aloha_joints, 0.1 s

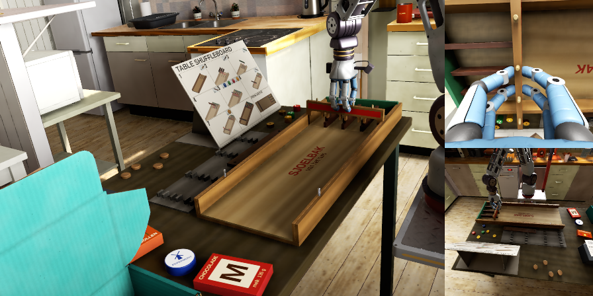R joints 38 19 116 1 45 -127, 674 -289 93, 1 0 -100, 2 100 0, 6, tips 19 -12 146, 18 11 147, -18 11 146, -18 -12 146. Torso joints 363. Base. Camera 227 961 543, 55 -74 -39, -82 -55 -12
[0.658, 0.333, 2.018, 0.009, 0.782, -2.216, 0.05, 0.019, -0.012, 0.146, 0.018, 0.011, 0.147, -0.018, 0.011, 0.146, -0.018, -0.012, 0.146, 0.363, 0.000, 0.000, 0.000]

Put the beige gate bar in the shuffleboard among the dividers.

[0.656, 0.340, 2.016, 0.007, 0.779, -2.212, 0.00, 0.019, 0.001, 0.140, 0.018, -0.010, 0.137, -0.018, -0.009, 0.137, -0.018, 0.008, 0.137, 0.362, 0.000, 0.000, 0.000]
